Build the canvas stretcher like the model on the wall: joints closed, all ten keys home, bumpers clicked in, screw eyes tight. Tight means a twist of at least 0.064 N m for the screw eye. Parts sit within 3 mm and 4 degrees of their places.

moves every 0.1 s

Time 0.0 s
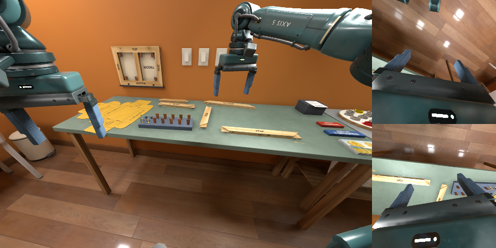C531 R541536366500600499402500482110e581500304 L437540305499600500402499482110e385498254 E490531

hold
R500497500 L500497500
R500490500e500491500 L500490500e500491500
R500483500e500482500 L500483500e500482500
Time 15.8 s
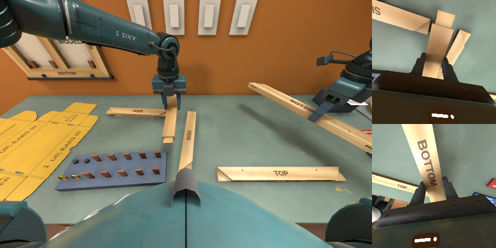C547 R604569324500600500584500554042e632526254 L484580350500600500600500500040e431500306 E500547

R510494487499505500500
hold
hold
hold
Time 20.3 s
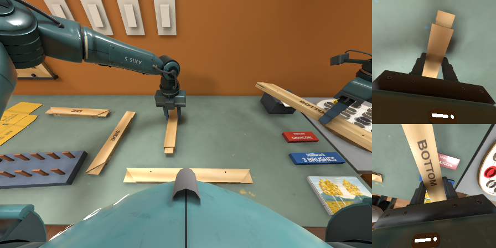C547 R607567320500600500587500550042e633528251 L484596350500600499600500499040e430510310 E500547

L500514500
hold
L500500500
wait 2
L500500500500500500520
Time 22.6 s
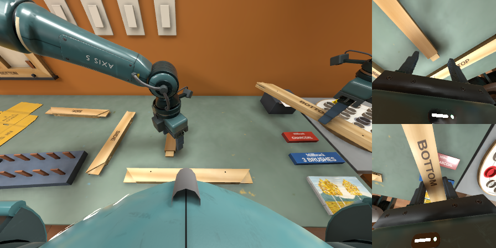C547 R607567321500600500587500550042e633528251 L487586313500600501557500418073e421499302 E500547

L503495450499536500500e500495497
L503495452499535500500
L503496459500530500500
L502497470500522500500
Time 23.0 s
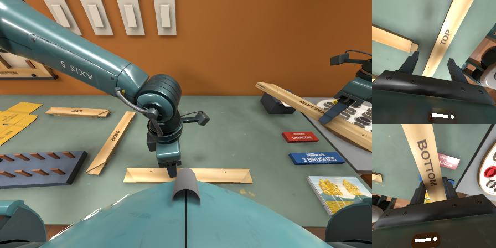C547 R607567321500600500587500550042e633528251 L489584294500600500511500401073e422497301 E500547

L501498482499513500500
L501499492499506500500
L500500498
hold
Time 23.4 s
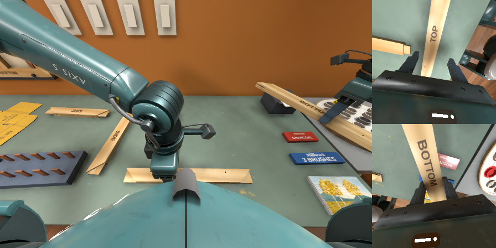C547 R607567321500600500587500550042e633528251 L489583289500600500498500400073e423497302 E500547

hold
hold
L500511502500499500486
L500523504
L500532505500499500500
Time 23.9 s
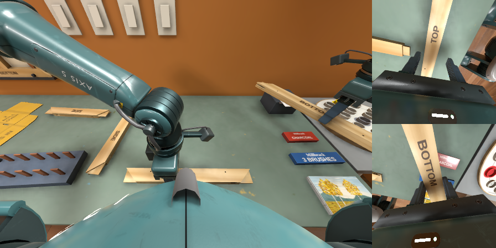C547 R607567321500600500587500550042e633528251 L489588290500600500499500400060e424499303 E500547

L501534505500499500500e515514511
L501530503
L500523501
L499512500
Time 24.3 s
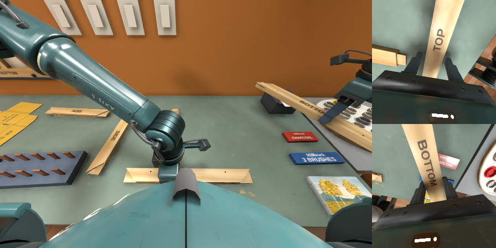C547 R607567321500600500587500550042e633528251 L489600291499600500500500400059e429505307 E500547

hold
L500500500
L500500500500500500460
L500500500500500501460
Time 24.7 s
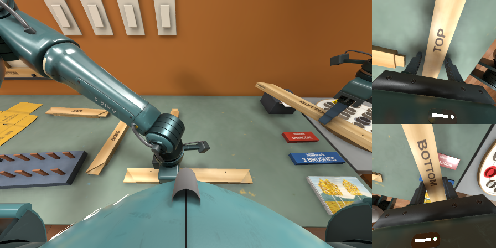C547 R607567321500600500587500550042e633528251 L489601291499600500500500400058e429505308 E500547

L500500500500500501460
L500500500500500500460
L500500500500500500490
L500500500500500500490
L500500500500500499490
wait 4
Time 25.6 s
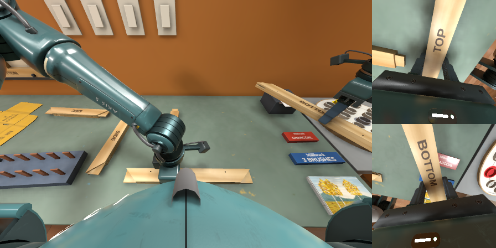C547 R607567320500600500587500550042e633528251 L489601291499600500500500400042e430505308 E500547

L500489500
L500479502
L499471508
L498470517
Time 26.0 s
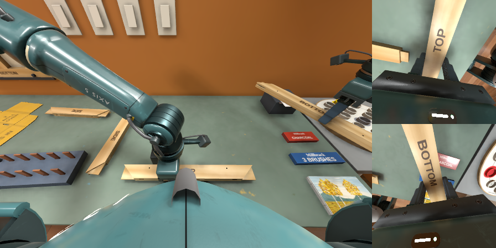C547 R607567321500600500587500550042e633528251 L489594292499600500500500400042e426502305 E500547

L495476534500500500500
L493486550e482504496
L491494560e486509500
L491497562501501500500e491512503
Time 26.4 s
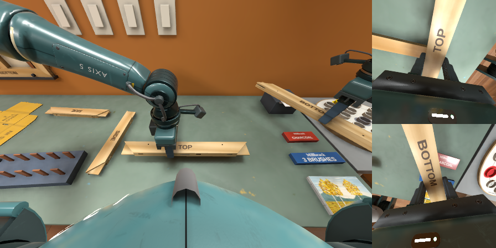C547 R607567320500600500587500550042e633528251 L486587307499600499500499400042e418503304 E500547

L490499563e495514505
R498500499 L490499563e501514507
R487503497500497500500 L491499563e505514508
R473506495500493500500 L491499563501501499500e510515510
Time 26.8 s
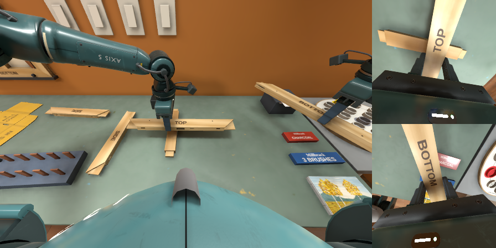C547 R605568320500600500586500551042e633528251 L481586337499600499499499400042e418509306 E500547

R459509492500489500500 L491500563
R451510491500487500500 L491499563
R444512489500486500500 L492499562
R441513488500485501500 L492500560501501500500
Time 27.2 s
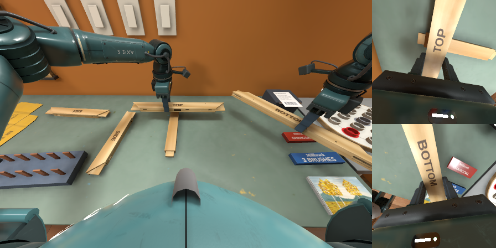C547 R586572316501600500576499565042e631524257 L477586363500600499498499400042e426517311 E500547

R441513488500484501500e487481528 L493506552
R442513489500485501500e483478532 L495513544
R441513489500485501500e477478538 L497519530
R438513488500484501500e470479544 L499523515
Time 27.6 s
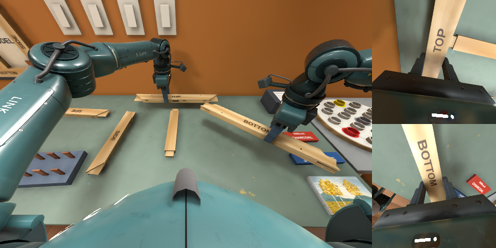C547 R564577312501600500562500579042e624516270 L474589380500600498498498400042e441528315 E500547

R435513487500483501500e462480549 L500519505
R434514487501483501500e454482550
R435515487501483501500
R435514487500483501500
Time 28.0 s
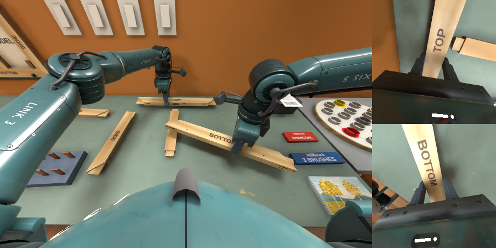C547 R538583306501600500541499591042e606508291 L474595382500600499497499400042e443532316 E500547

R434514488500483501500
R433514488500483501500e431499537
R436514488500484501500 L500500500
R439513489500485501500
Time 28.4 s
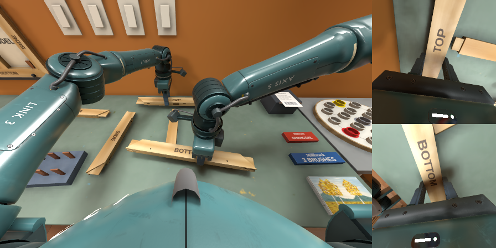C547 R508590300501600500515500599042e578508307 L474595382500600499497499400042e443532316 E500547

R452514491500488501500
R469516495501492501500
R485513498
R494507500 L501499500
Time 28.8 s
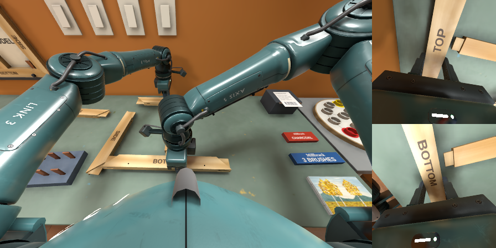C547 R494596297500600500503500600042e562512311 L474596382500600499497499400042e443532316 E500547

R498501501500500500500
hold
R500499500
hold
hold
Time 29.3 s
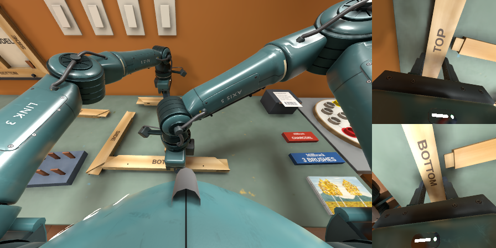C547 R494597297500600500503500600042e562513312 L474595382500600499497499400042e443532316 E500547

R501500501500499501500 L500501500501501499500
R503503502499497501500 L502505500501506500500
R507507503499494500500 L503510499501510500500
R509510505499491500500 L505514498500510500500
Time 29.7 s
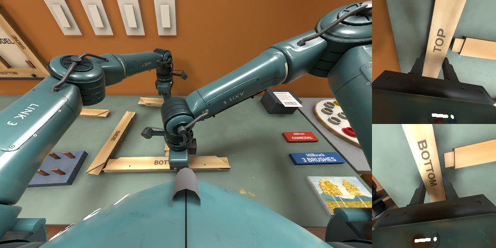C547 R495599298500600499496501600042e563514312 L475599382500600500488500401042e443533316 E500547

R510511506500490500500 L502513497500506500500
R507511506500493500500 L501508497
R504509504
R501506503
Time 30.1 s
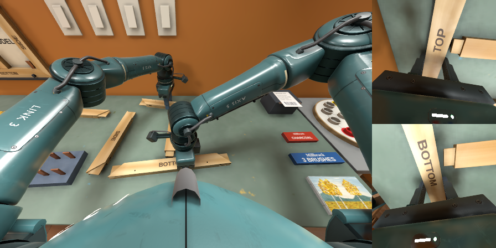C547 R498602300500600499488501599042e566517313 L476601382500600500484500401042e442534316 E500547

hold
hold
L500503500500500500500
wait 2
R500504504 L500503498
R500504506500499500500 L500503495
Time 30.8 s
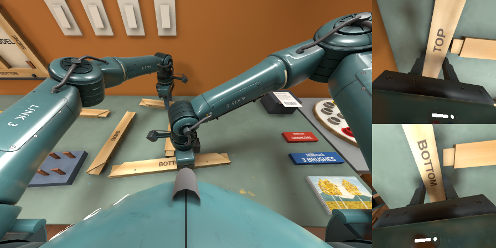C547 R498602301500600499488501599042e566517313 L476601381500600501484501401042e442534316 E500547

R500504508 L500503494
R501504507 L500503494
hold
hold
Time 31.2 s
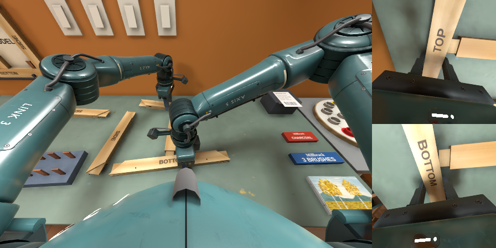C547 R498602303500600499487501599042e567517313 L476601380499600501484501401042e439532316 E500547

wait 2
R498504501 L497503500
R495504501 L494503500
R493504501 L492502501
R493504500 L492502501
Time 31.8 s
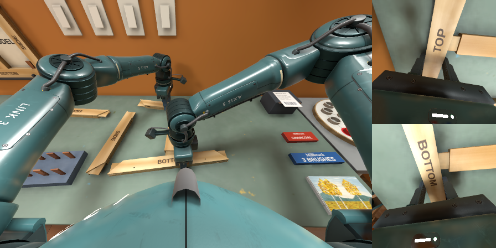C547 R496602303500600499487501599042e565518313 L474601380499600500484500401042e438532316 E500547

R495504500
R497504500500501500500 L497502500
R498504500500503500500 L497502498500497500500
R498504501500506501500e497497499 L497502496500495500500
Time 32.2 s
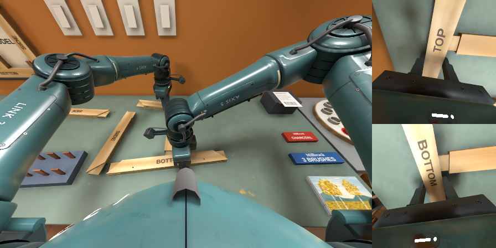C547 R495602303500600499488501599042e564518313 L473601379499600500486500401042e436532316 E500547

R498504501500508501500e497497499 L498502494500493500500
R498504501500508500500e496500500 L498502494500493500500
Re497502501 L498502497500495500500
R500503500499504500500 L499502499
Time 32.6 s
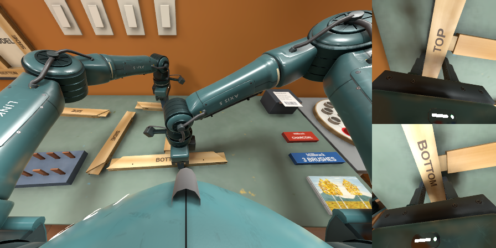C547 R495602303500600499494501600042e563516313 L472601377499600501492500400042e434530315 E500547

hold
hold
hold
R500503504500504500500 L500502496500497500500
R501503507500506500500 L499502491500495500500
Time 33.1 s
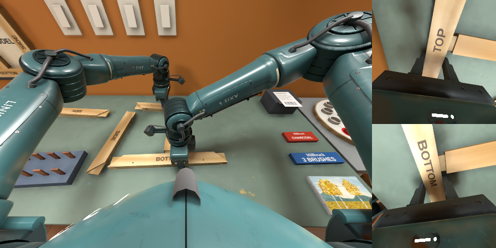C547 R495602304500600499496501600042e563517313 L472601376499600501494500400042e433530315 E500547

R501503509500506500500 L499502489500494500500
R501503509500505500500 L500502489500495500500
R500502507500504500500 L500502493
L500502497499499500500
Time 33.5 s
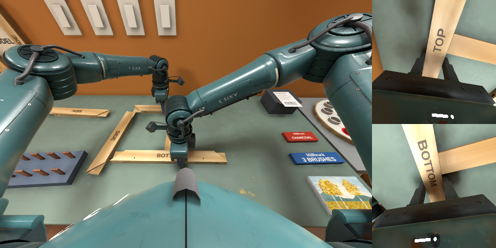C547 R495603306500600499501501600042e564517313 L472601373499600502501502400042e429528314 E500547

hold
L501502497
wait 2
R500502503500502500518 L501502497499500500518
hold
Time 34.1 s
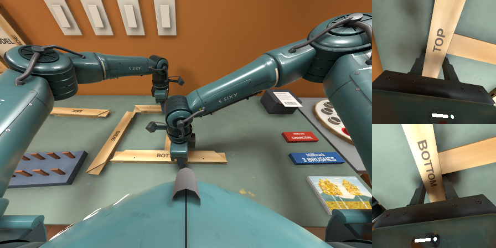C547 R495603306500600499501501600045e564517313 L472601373499600501501501400047e429528314 E500547

R500502502500502500500 L500501499
hold
hold
hold
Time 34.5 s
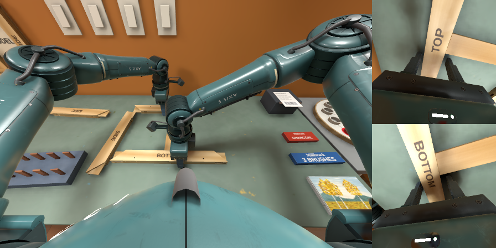C547 R495603307500600499503501600060e564517313 L472601372499600500501500400060e429528314 E500547

R500495499 L500495500
R500486499 L500486501
R497477501500496500500 L496476500e497484497
R493472503500490500500 L488472500
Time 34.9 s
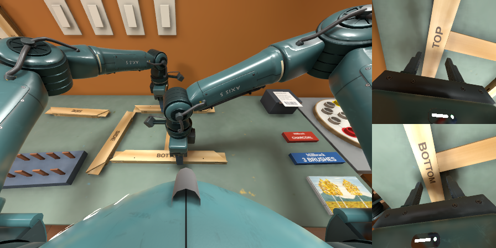C547 R494596307499600499499501600060e565515312 L471594372499600500501500400060e429525314 E500547

R486475505500481500512 L473475498500501500512
R479482507500473499500 L456482496500502500500
R475488509500468499500 L444487495500502500500
R474491509500466499500 L439489495500502500500
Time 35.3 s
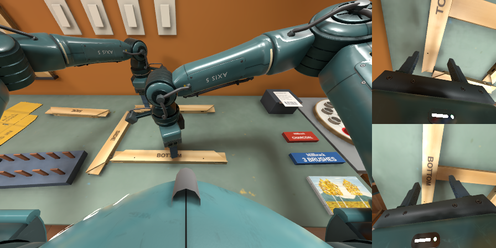C547 R486589310500600499461501592072e559514312 L452587370500600501498501400072e416519309 E500547

R475492509500465500500 L439489495499502500500
R475491509501465500500 L440489495499502500500
R475491509501465500500 L441489495500502500500e470495481
R475491509500465500500 L443489495500502500500
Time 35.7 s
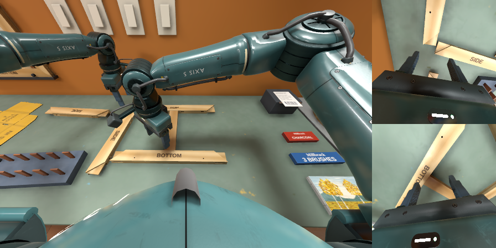C547 R475585314500600500421500561072e550516313 L427582368500600500495500400072e401518301 E500547

R475491509500466500500 L451491496500502501500
R475491509500467500500 L464494497
R478492508501470500500 L479496498
R484494506501477500500 L491498499500500500500
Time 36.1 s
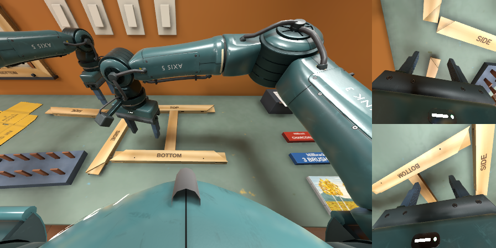C547 R465582317500600500402500521072e541519312 L414580366500600500494500400072e394518296 E500547

R490496503500486500500 L498499500
R495499501500494500500
R499500501
hold
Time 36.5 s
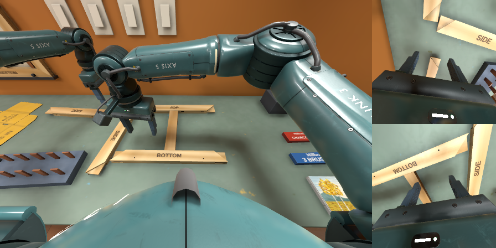C547 R463581318500600500401500512072e538519311 L414579367500600500494500400072e393518295 E500547

R501500500500500500500
R500500500
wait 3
B500504500
B500509500
